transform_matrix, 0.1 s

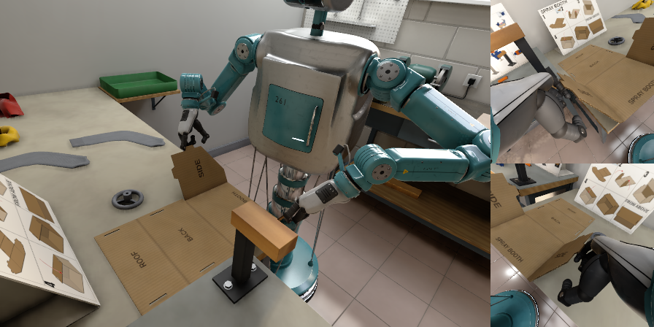R 337 -218 116, -24 37 -90, 97 7 -23, 28, tips 16 17 106, 16 76 108, 6 44 74. L 404 210 119, -19 -33 -93, -94 34 7, 28, tips 16 -18 106, 16 -77 108, 6 -44 74. Base. Camera 942 394 588, -71 -48 -52, -61 79 9
right matrix: 0.017 0.971 -0.239 0.337 0.926 0.075 0.370 -0.218 0.377 -0.228 -0.898 0.116; gripper: 0.028; thumb: 0.016 0.017 0.106; index: 0.016 0.076 0.108; middle: 0.006 0.044 0.074
left matrix: -0.291 -0.938 -0.189 0.404 -0.882 0.340 -0.327 0.210 0.371 0.072 -0.926 0.119; gripper: 0.028; thumb: 0.016 -0.018 0.106; index: 0.016 -0.077 0.108; middle: 0.006 -0.044 0.074
base: 0.000 0.000 0.000

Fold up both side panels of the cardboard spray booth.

right matrix: 0.009 0.964 -0.265 0.345 0.920 0.096 0.381 -0.183 0.393 -0.248 -0.886 0.129; gripper: 0.027; middle: 0.006 0.044 0.075
left matrix: -0.297 -0.934 -0.197 0.401 -0.870 0.350 -0.348 0.171 0.394 0.068 -0.917 0.131; gripper: 0.027; index: 0.016 -0.076 0.107
